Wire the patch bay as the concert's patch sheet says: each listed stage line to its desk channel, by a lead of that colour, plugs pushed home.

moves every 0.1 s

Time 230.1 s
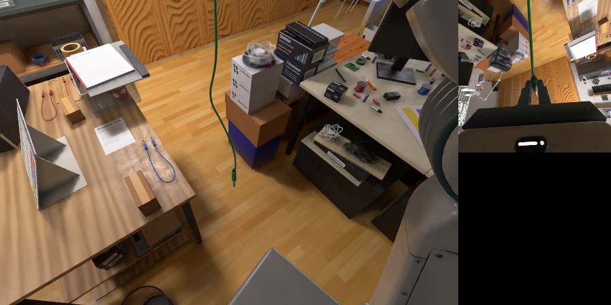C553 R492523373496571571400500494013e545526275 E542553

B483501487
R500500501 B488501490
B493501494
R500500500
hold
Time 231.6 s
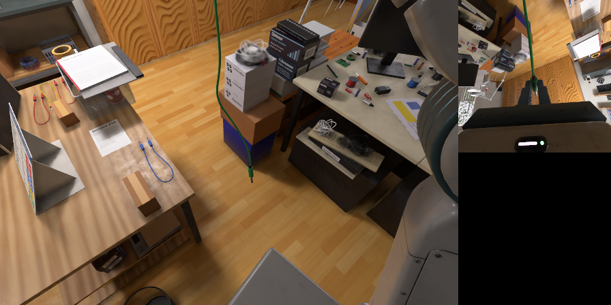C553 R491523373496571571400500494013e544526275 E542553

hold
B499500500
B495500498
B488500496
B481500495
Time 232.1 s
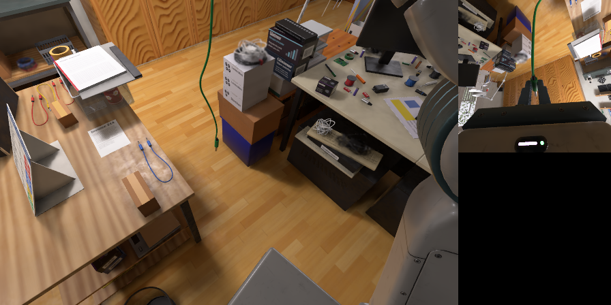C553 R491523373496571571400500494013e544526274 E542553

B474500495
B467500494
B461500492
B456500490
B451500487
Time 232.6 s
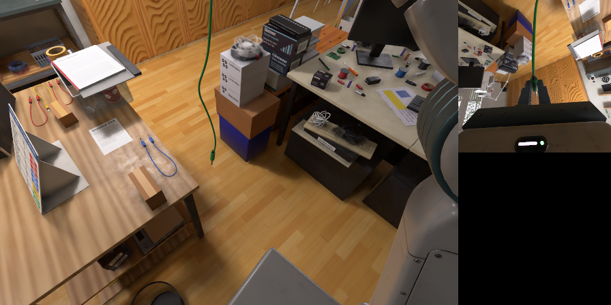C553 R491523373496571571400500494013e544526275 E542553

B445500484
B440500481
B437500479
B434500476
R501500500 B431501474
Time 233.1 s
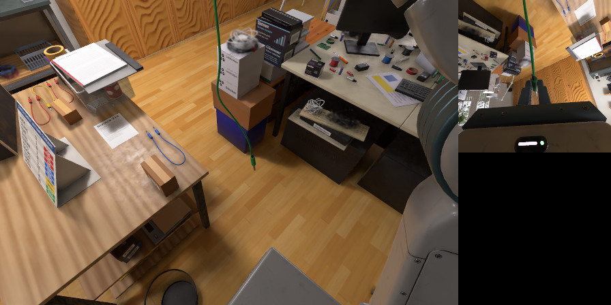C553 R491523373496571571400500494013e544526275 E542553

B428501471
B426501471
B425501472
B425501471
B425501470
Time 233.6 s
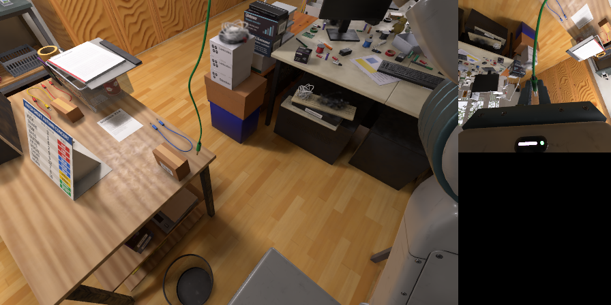C553 R491523373496571571400500494013e545526275 E542553

B426502470
B428502470
B430501473
R501500501 B433501476
B436501475
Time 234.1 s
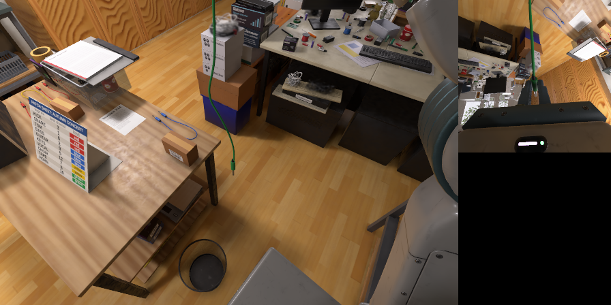C553 R491523373496571571400500494013e543526272 E542553

B440501475
B444501478
B449501480
R500500500 B455501482
R500500500 B461501485
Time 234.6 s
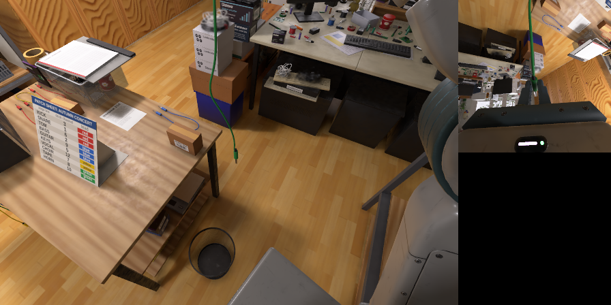C553 R491523373496570571400500494013e544526273 E542553

B467501488
B473500491
B480500494
B487500495
B493500496
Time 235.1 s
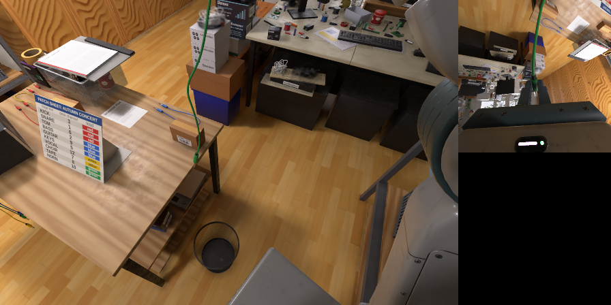C553 R491523373496570571400500494013e545526275 E542553

B496500496
B494500494
B489500488
B483500482
B477501476
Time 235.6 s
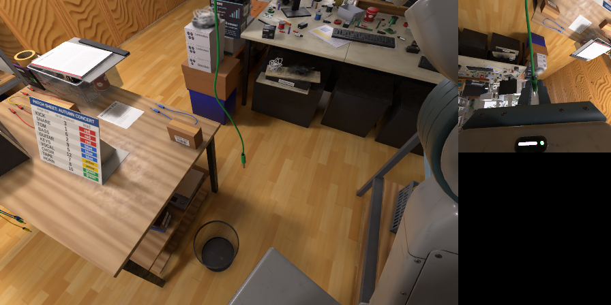C553 R491523373496571571400500494013e544526274 E542553

B471501471
B466501467
R500499499 B461501463
B456502457
R501500500 B452502451
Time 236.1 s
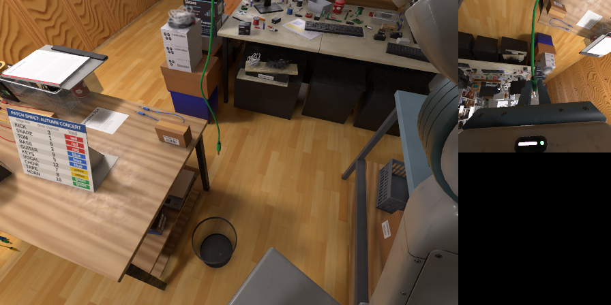C553 R491523373496571571400500494013e544526275 E542553

B447503448
B443503444
B439503441
R500499499 B437504438
B434504433
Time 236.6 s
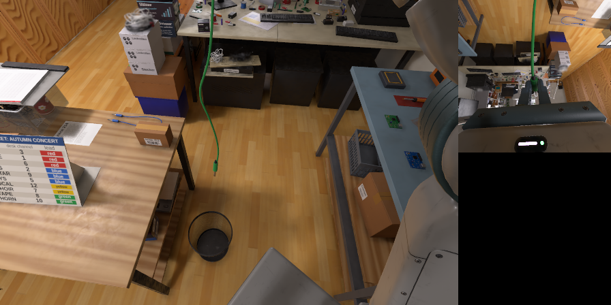C553 R492523373496571571400500494013e545526275 E542553

B431505431
B428505430
R499500499 B426505428
B425505427
B424506425
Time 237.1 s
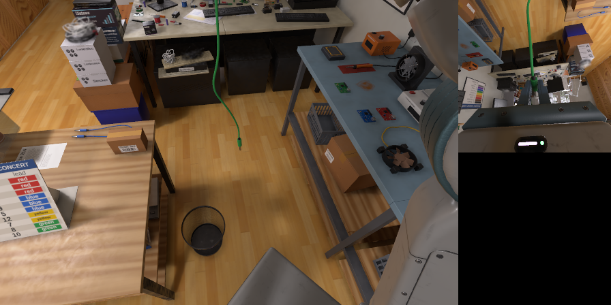C553 R492523373496571571400500494013e545526275 E542553

B424506424
B424506425
B424506427
B425506427
B426505428
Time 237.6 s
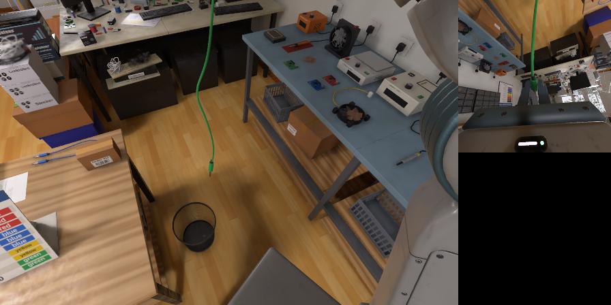C553 R492523373496571571400500494013e545526275 E542553

B428505430
B429505431
B432505433
B435505436
B438504440
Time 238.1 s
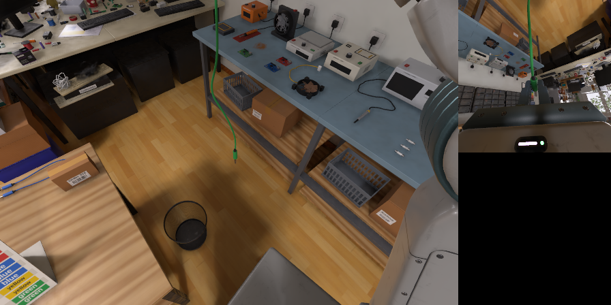C553 R492523373496570571400500494013e544526272 E542553

B441504444
B445503448
B450503452
R500500501 B455503457
B459502462
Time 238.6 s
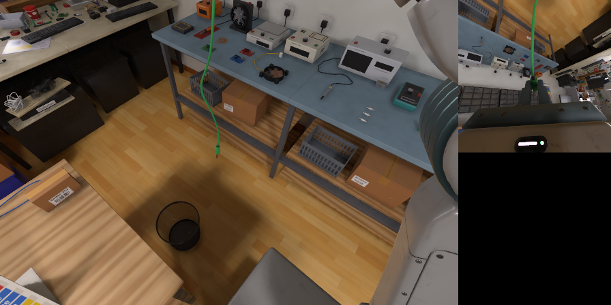C553 R492523373496570571400500494013e545526275 E542553

B463502468
B469501474
R500500500 B474501478
B480501485
R499500500 B485501488
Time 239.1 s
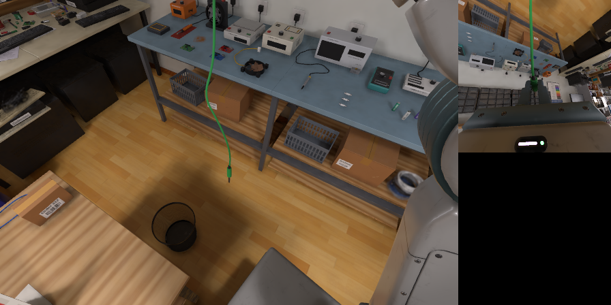C553 R491523373496571571400500494013e544526274 E542553

B491501494
hold
B497501502
B492501506
B484500513
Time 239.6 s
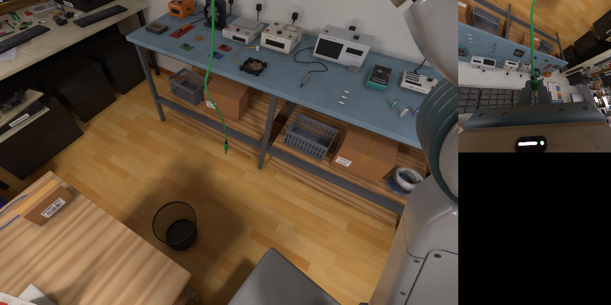C553 R491523373496571571400500494013e544526274 E542553

B478500523
B472500533
R499500499 B466499541
B459498549
B454497554
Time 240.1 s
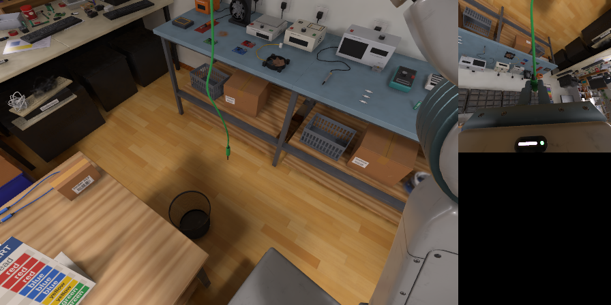C553 R491523373496571571400499494013e544526274 E542553

R498499498 B449497557
B444496560
B440495563
B436495566
R499499498 B433494567
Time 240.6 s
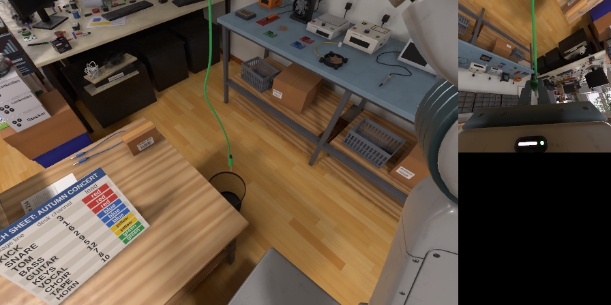C553 R491523373496571571400500494013e544526275 E542553

B430494568
B427493569
B425493569
B425493569
B425493567
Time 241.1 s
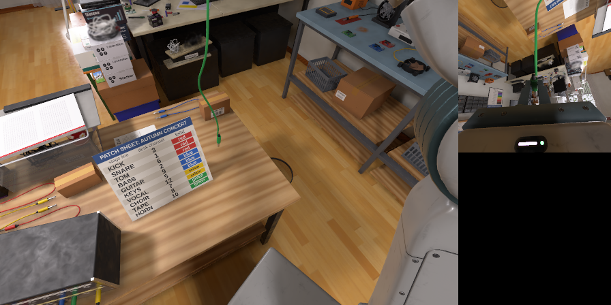C553 R491523373496571571400500494013e544526275 E542553

B424494566
B425494566
B426494566
B428494565
B430495561
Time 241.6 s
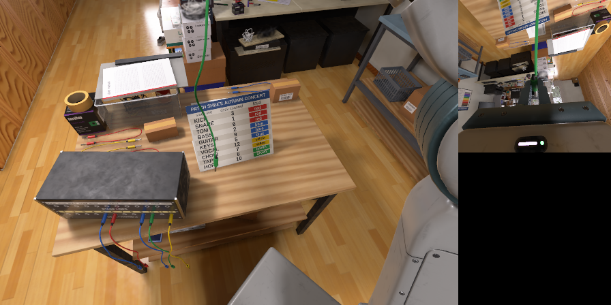C553 R491523373496571571400500494013e544526275 E542553

B433495559
B437495556
B441496552
R502500500 B445497546
B449497542
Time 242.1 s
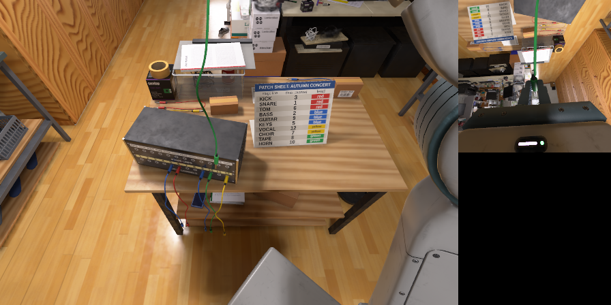C553 R491523373496571571400500494013e542526273 E542553

B454497538
B460498532
B466499525
R503500501 B472499519
B478499515
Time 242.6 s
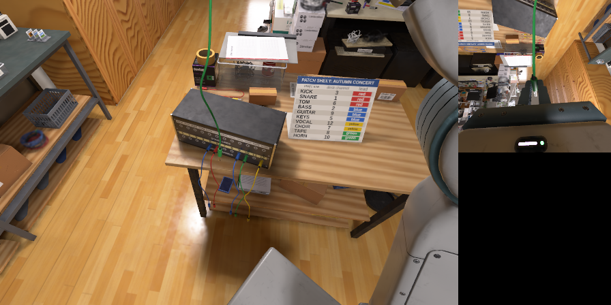C553 R491523373496570571400500494013e544526275 E542553

R502500500 B485499509
B491500504
hold
hold
hold
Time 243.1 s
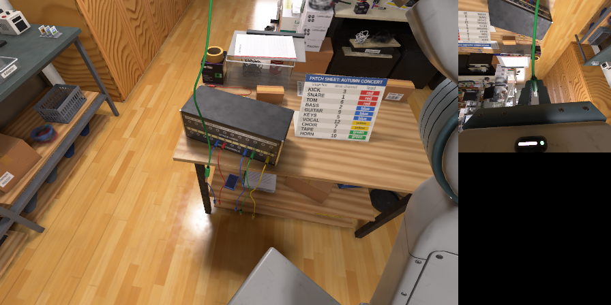C553 R491523373496571571400500494013e545526275 E542553

hold
hold
B500500500
hold
hold
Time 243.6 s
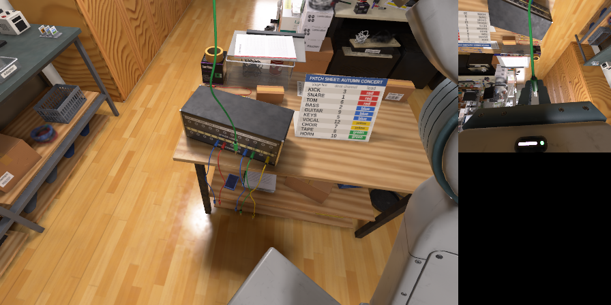C553 R491523373496571571400500494013e545526274 E542553

hold
hold
hold
hold
R500500502502500500500
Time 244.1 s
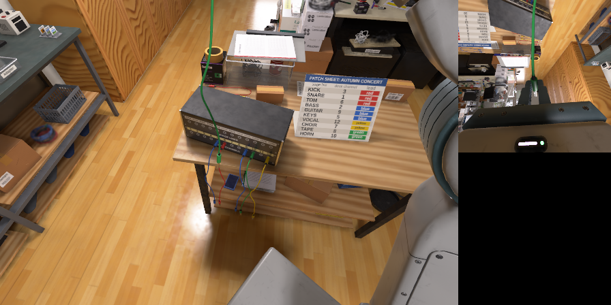C553 R491523373496571571400500494013e545526274 E542553

R500500506504501500500
R500501512507502500500
R500504516509502501500
R500513515508502501500
R501521511505503500500
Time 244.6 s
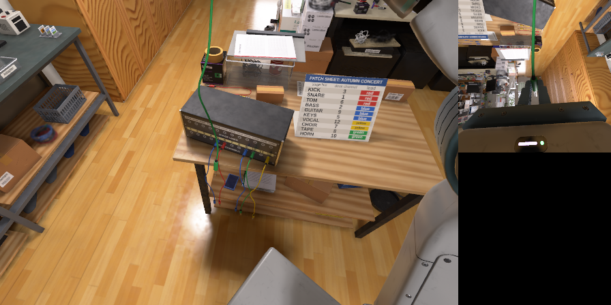C553 R491526379498562579400500497013e546525272 E542553

R502528507501503500500
R501532505499503500500
R502534507500503500500
R502536511503504500500
R502542514504504500500e502502505
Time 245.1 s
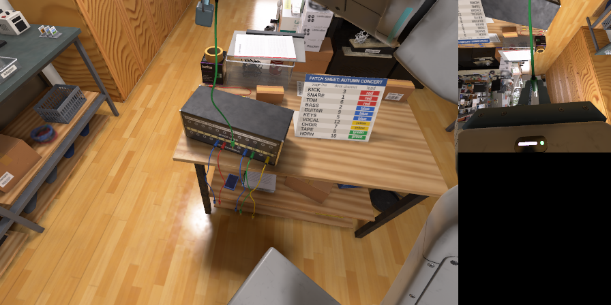C553 R492543383503559580400500504013e547524271 E542553

R502549515503505500500
R503557511499505500500
R503564505496505500500
R503568500493505501500
R505568499491505501500e501511520
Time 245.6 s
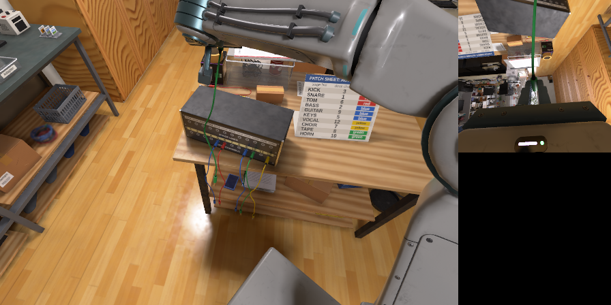C553 R494573388510562578401500513013e547527277 E542553

R504568498491504501500e502514524
R504569498491504502500
R503569498491505502500
R504568498491505502500
R503568498491505502500
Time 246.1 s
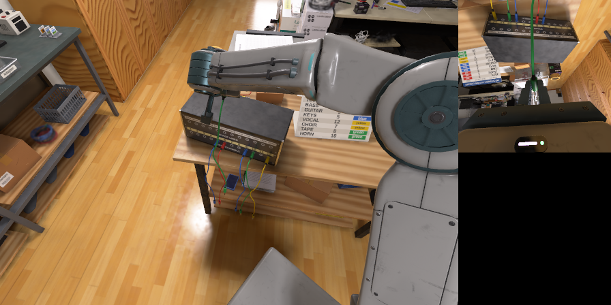C553 R495606387514572567402500521013e546536290 E542553

R504568498491504502500e498526530
R503568498491504502500e499529531
R504569499491505503500e498531531
R503568500492505503500e496533530
R504567502493504502500e497536529
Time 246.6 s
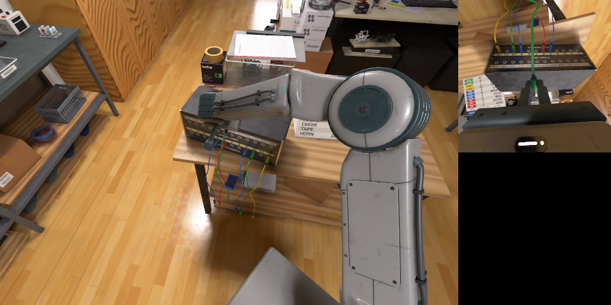C553 R497647386516584552405500530013e545551306 E542553

R505565505493503502500
R506564507494503502500
R506558508495503502500
R505552507496502502500
R504544505496502502500e501533515
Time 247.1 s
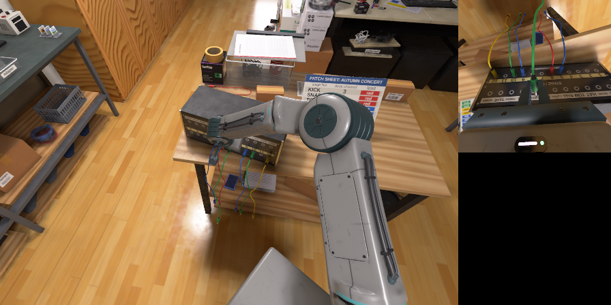C553 R500679389516589542406500535013e542572319 E542553

R503538504496502502500
R504534505497502502500
R504532506498501501500
R504528508499501501500
R504523510
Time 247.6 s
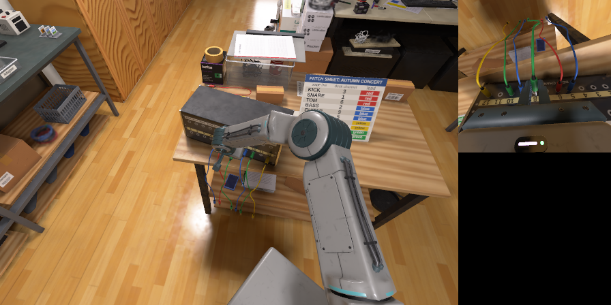C553 R502697392515592537408500538013e542587324 E542553

R504515508
R503509505500500500500
R501503502
hold
R500500500
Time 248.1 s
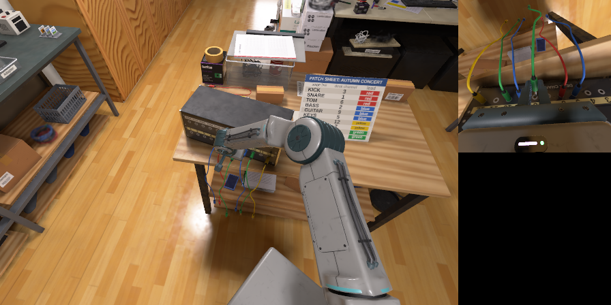C553 R503702395515592537408500538013e541591325 E542553

hold
hold
hold
hold
hold
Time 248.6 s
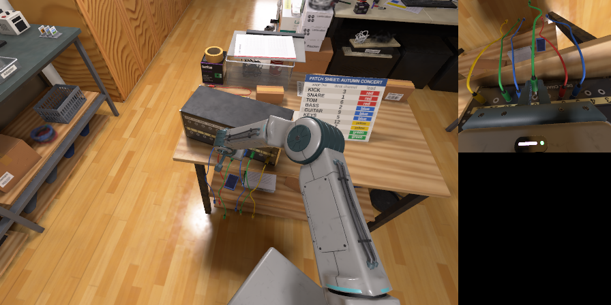C553 R503702395515592537408500538013e541591325 E542553

hold
hold
hold
hold
hold
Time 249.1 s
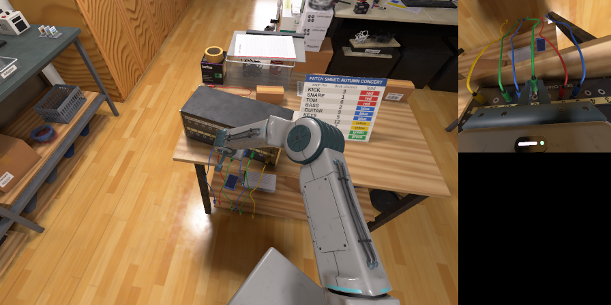C553 R503702395515592537408500538013e541591325 E542553

hold
R502500501
R503501503
R504502504
R504502504
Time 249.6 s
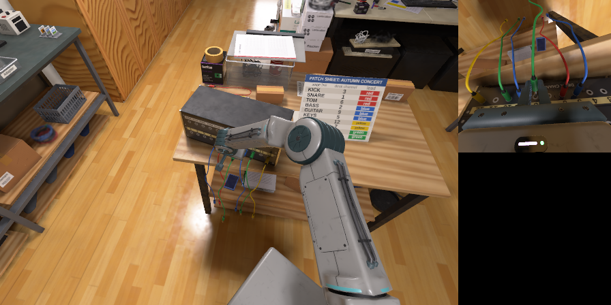C553 R504703396515592537408500538013e542592326 E542553

R504501504
R503500505
R502499505
R502499505
R503500505
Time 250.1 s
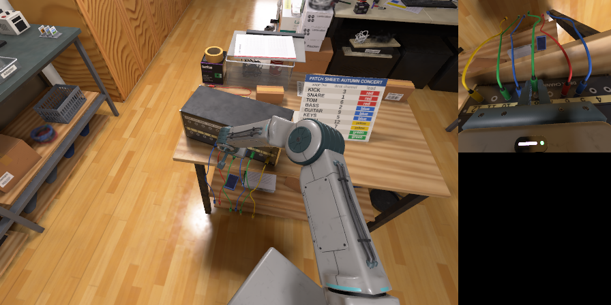C553 R506703398515592536408500538013e542594326 E542553

R503499506
R503499506
R502499505
R503499506
R503499508e503506501
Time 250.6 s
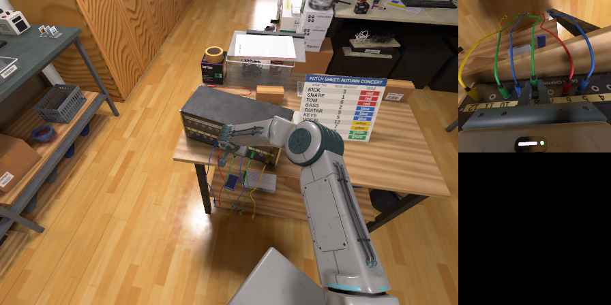C553 R507703401515592536408500538013e543595326 E542553

R503499508
R503499507
R504499509
R504499510
R505499512502499499500
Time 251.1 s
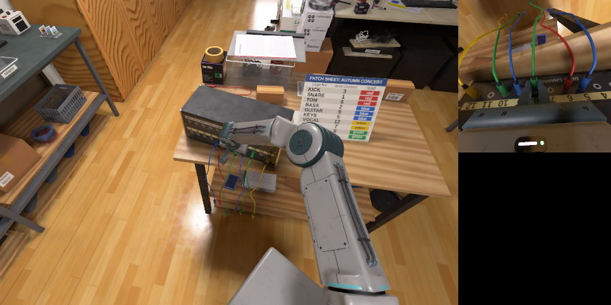C553 R508703403515592535408500539013e544597327 E542553

R505499512
R504499509
hold
R502499506
hold
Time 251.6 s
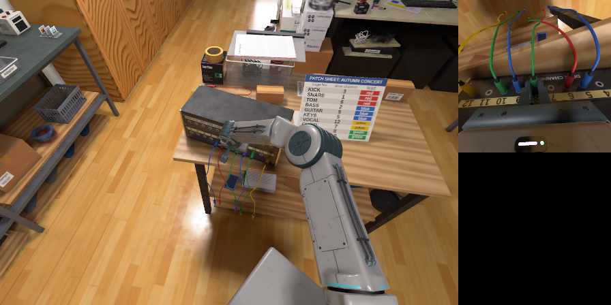C553 R508703405515592536408501538013e543598327 E542553

hold
hold
hold
hold
hold
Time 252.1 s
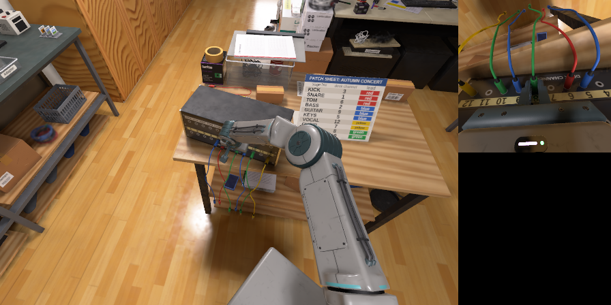C553 R508703405515592536408501538013e543599327 E542553

hold
hold
hold
hold
hold
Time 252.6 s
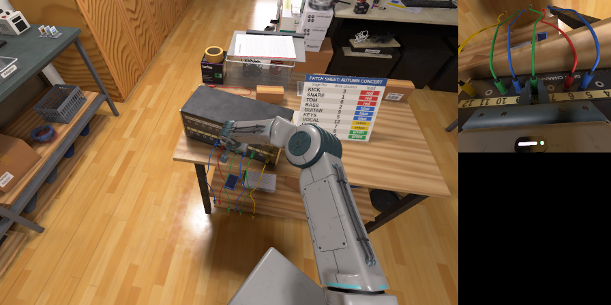C553 R508703405515592536408501538013e543599327 E542553

hold
hold
hold
hold
hold
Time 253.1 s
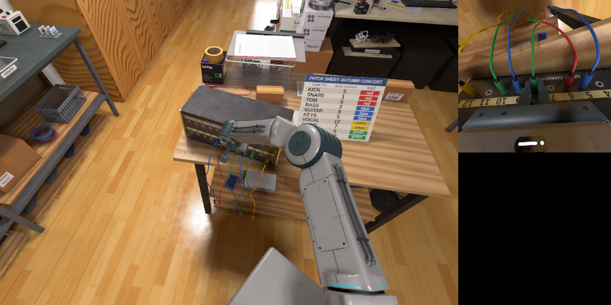C553 R508703405515592536408501538013e543599327 E542553

R502499504501500500510
R501500502
R500501500
R499500498501499500500
R498494495
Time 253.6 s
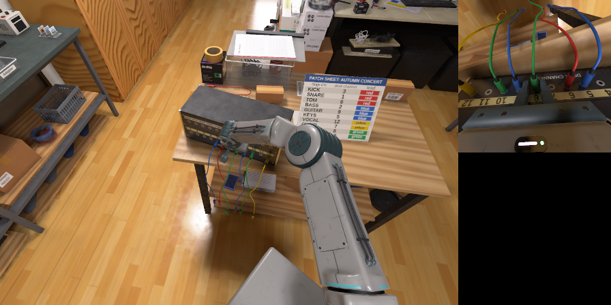C553 R508703405515592536408500538023e543598327 E542553

R497487492
R494473487500498500503
R492461483499494500507
R491447485498488500500e517459489
R491440489498483500506e523461487
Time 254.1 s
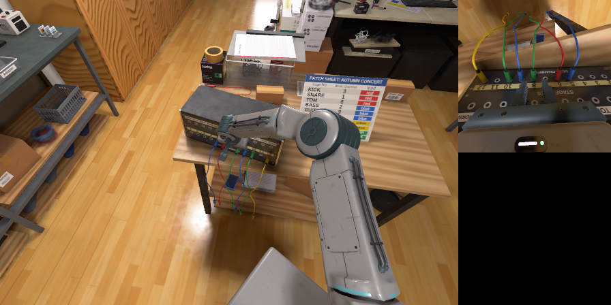C553 R505687399512592537404500529030e547583323 E542553

R491435493497479501500e525464486
R492435495497477500504e524470486
R493440497497479500500
R494450497497482500500
R495464498498487500500
